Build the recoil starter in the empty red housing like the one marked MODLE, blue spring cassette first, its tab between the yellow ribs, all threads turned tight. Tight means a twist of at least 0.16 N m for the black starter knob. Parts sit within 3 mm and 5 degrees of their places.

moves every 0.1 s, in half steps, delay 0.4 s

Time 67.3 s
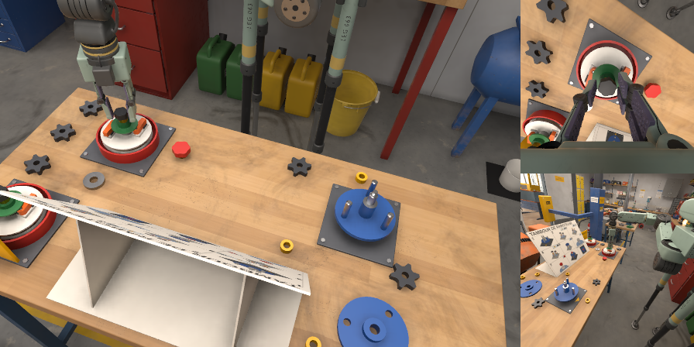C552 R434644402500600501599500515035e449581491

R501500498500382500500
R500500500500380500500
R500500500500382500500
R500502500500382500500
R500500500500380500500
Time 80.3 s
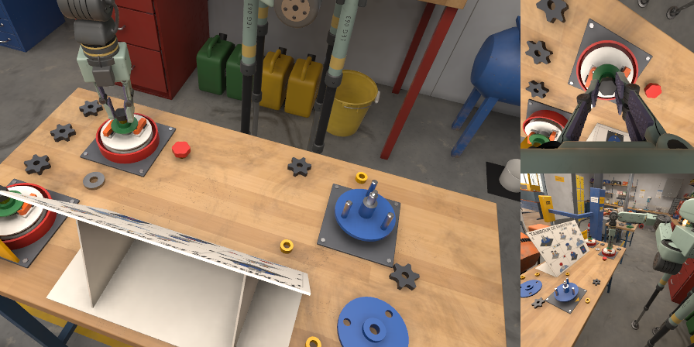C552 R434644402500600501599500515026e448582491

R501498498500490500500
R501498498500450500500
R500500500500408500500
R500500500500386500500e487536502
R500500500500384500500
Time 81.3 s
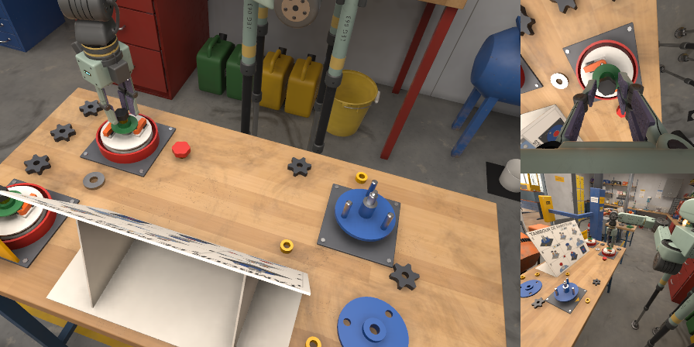C552 R434644402500600501549499587035e446588491

R500500500500392500465
R500502500500432500500
R500500500500476500500
hold
hold
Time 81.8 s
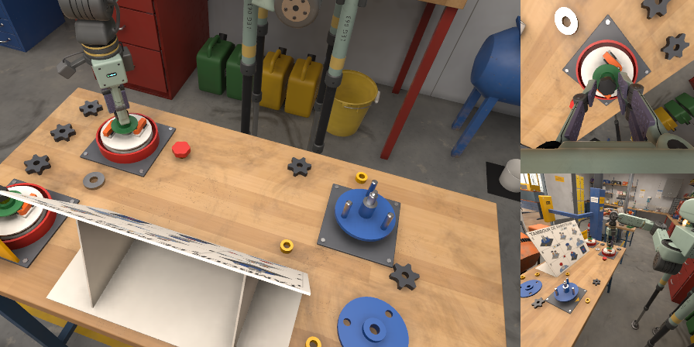C552 R434644402500600501444499583035e444595491

hold
hold
hold
R499500502500508500500
R499500502500548500500
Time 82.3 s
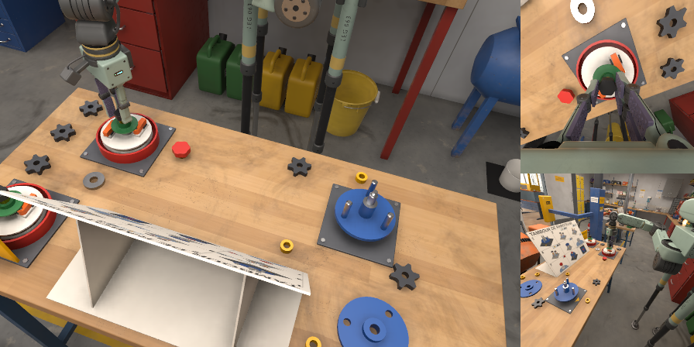C552 R434644402500600500429500570027e443597490

R499500502500592500500e503488503
R499500502500612500500
R499500502500620500500
R499500502500620500500
R500500503500622500500
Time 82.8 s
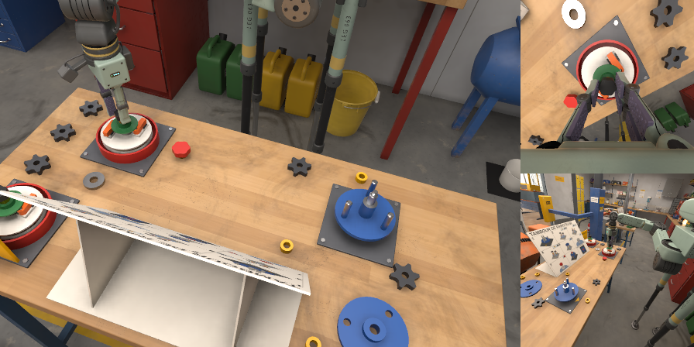C552 R434644402500600500448500585026e444596491

R502500501500618500500
R502500501500620500500e508474499
R502500501501620498500
R502500501501614498500
R502500501500572500500
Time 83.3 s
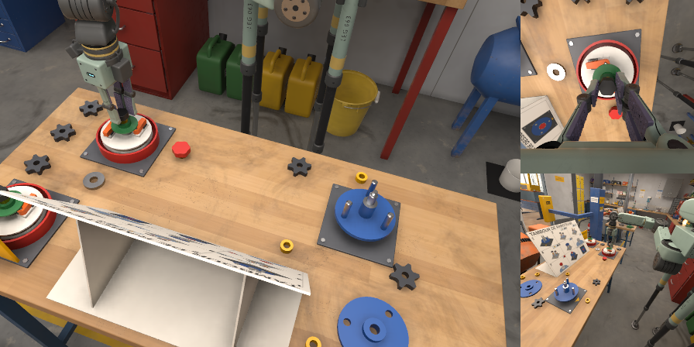C552 R434644402500600500542500591026e445589491

R500500500
R500500500500508500500
hold
hold
R502500501501504498515
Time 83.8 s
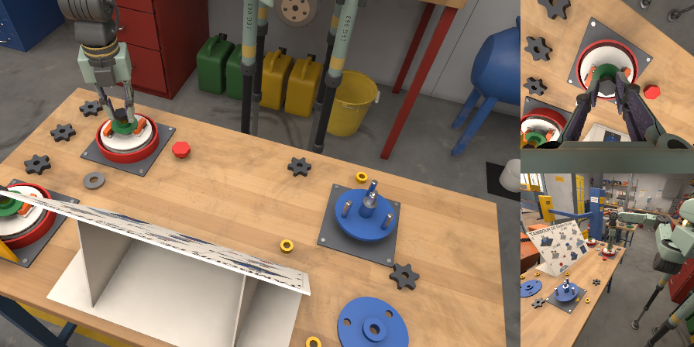C552 R434644402500600500598500517027e448583491

hold
R500500500500502500500
hold
hold
hold
R500498500
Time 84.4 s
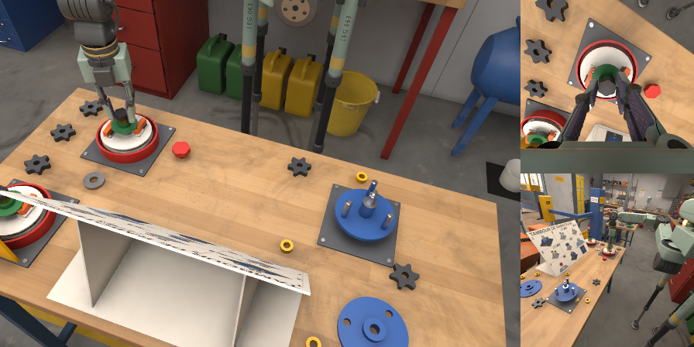C552 R434644402501600501599499516033e448582491

R500482500
R500466500499498502500
R500468500492490512500e504498520
R498480499485480524500e499522541
R496492499478474534500e503524558
R496498499476472540500
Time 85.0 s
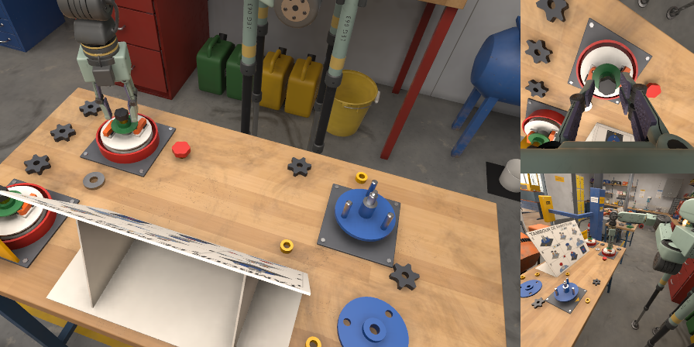C552 R434643402500600500599500515042e448582491

R498498499476470543500
R498498496481470544500e514512557
R497500497485468545500e505538549
R497498497491468545500e502542544
R496500499493470544500
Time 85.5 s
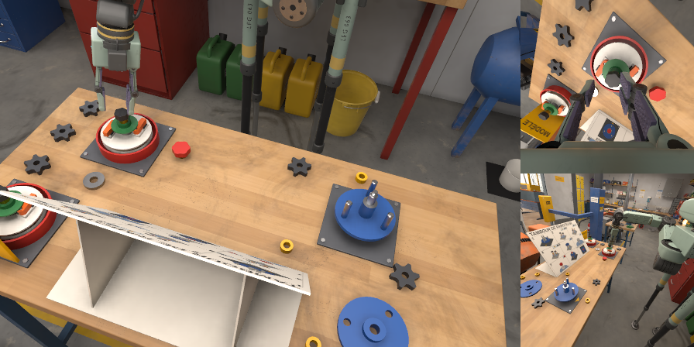C552 R433638402478596483591527531042e450584502

R497502497494474540518
R497502500497480531500
R496504499499488523500
R494506500502494513500
hold
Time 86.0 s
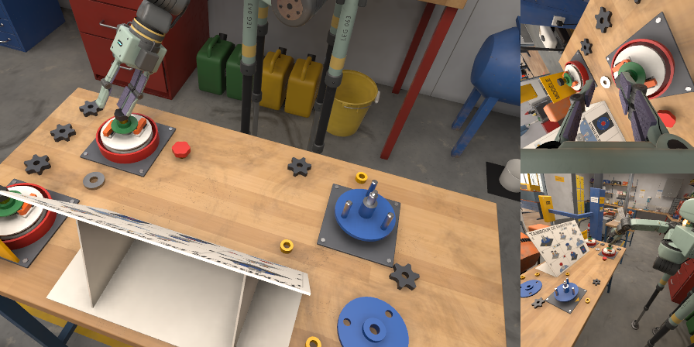C552 R433637401450577460559564548042e452590515

hold
hold
R494488500e496512499
R494466500e494516500
R497442500e500496500
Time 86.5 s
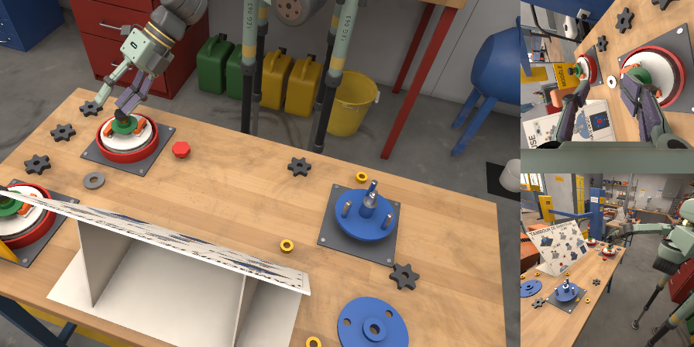C552 R433636400442566452541574553058e453592519

R500426500
R500422500
R500422500
R500440500
R500460500
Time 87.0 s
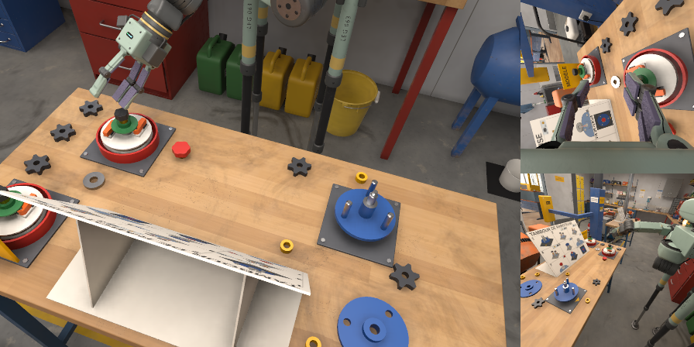C552 R433629401442566453541574553059e453593519

R498480499
hold
hold
hold
hold
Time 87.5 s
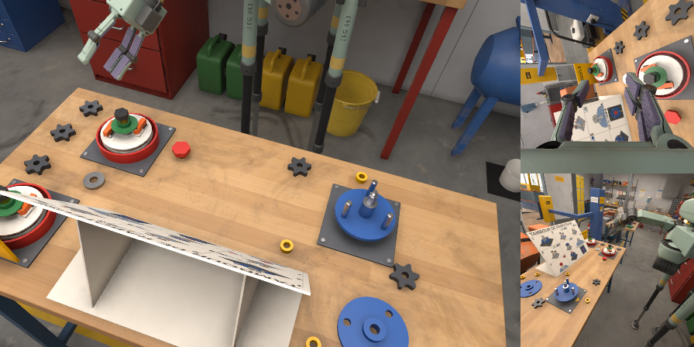C552 R433612401442567453542574553060e455586518

hold
hold
hold
hold
hold
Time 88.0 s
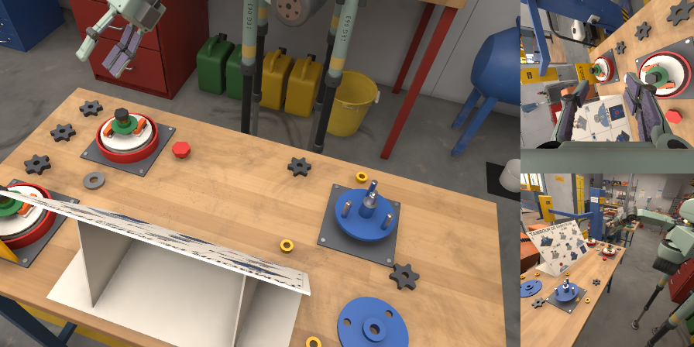C552 R433611401442566453541574553060e455585517

hold
hold
hold
hold
hold
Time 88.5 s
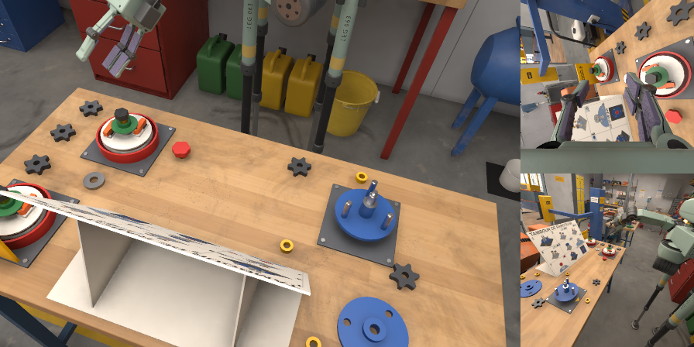C552 R433611401442566453541574553060e455585517

done
